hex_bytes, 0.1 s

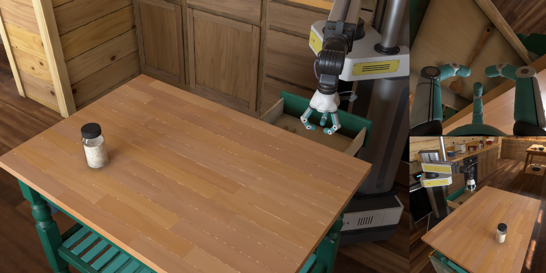R 362 894 1211, 0 100 0, -42 0 -91, 30, tips 0 -23 133, 20 12 133, -20 12 133. Camera 1791, -1 60 80, 100 2 0

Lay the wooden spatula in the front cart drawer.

800800780800800800CA3800800800800800800800800800
